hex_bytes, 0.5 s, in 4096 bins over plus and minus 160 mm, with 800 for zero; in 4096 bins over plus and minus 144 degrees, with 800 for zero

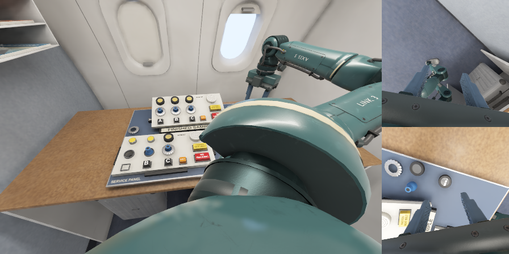R 285 292 506, 0 100 0, 60 0 -80, 58. L -417 280 -334, 0 100 0, -54 0 84, 60. Base. Head -57 42. Camera 476, 0 67 75, 100 0 0

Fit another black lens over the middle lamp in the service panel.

7EF7EFBD78018056A379980080080080080080074F800800800800800
